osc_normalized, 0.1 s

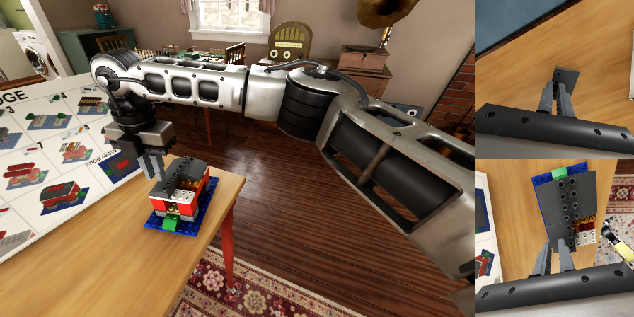R 478 61 118, -1 1 -100, -46 -89 0, 15. L 377 623 67, 1 1 -100, 20 -98 0, 9. Base. Camera 123 -24 408, 76 -22 -62, -28 -96 0

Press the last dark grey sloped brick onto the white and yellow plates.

[-0.045, -0.034, 0.031, 0.000, 0.000, 0.000, 0.74, -0.007, -0.143, 0.044, 0.000, 0.000, -0.042, 1.00, 0.000, 0.000, 0.000]
